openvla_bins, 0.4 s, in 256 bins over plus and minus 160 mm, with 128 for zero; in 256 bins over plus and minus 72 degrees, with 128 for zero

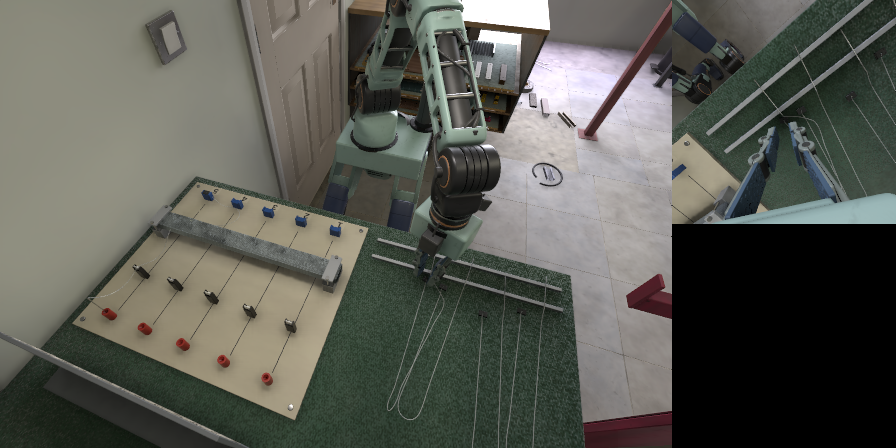R 188 99 677, 2 62 78, 73 53 -44, 21. Base. Camera 644, -2 -62 -78

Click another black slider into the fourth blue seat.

132 131 132 128 128 128 39 128 128 128
